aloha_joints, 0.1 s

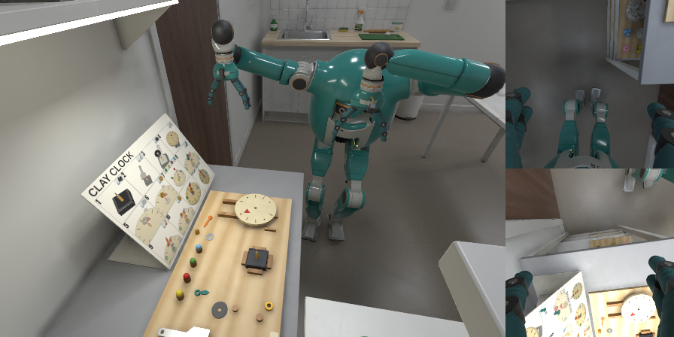R joints 7 107 47 96 -70 114 112, 386 -472 263, 0 0 -100, 0 100 0, 126, tips 0 -75 146, 12 74 147, -12 74 147. L joints 129 43 -67 97 -71 101 -4, 439 -5 221, 0 0 -100, 0 -100 0, 126, tips 0 75 145, 12 -74 147, -12 -74 147. Torso joints 384. Base. Camera 1236 -136 645, -76 -22 -61, -26 96 -3
[2.251, 0.746, -1.176, 1.689, -1.246, 1.757, -0.074, 1.00, 0.000, 0.075, 0.145, 0.012, -0.074, 0.147, -0.012, -0.074, 0.147, 0.129, 1.864, 0.823, 1.679, -1.229, 1.993, 1.952, 1.00, 0.000, -0.075, 0.146, 0.012, 0.074, 0.147, -0.012, 0.074, 0.147, 0.384, 0.000, 0.000, 0.000]

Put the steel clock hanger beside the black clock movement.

[2.250, 0.747, -1.176, 1.689, -1.247, 1.756, -0.074, 1.00, 0.000, 0.075, 0.145, 0.012, -0.074, 0.147, -0.012, -0.074, 0.147, 0.127, 1.867, 0.821, 1.677, -1.228, 1.991, 1.951, 1.00, 0.000, -0.075, 0.146, 0.012, 0.074, 0.147, -0.012, 0.074, 0.147, 0.384, 0.013, 0.028, -0.100]
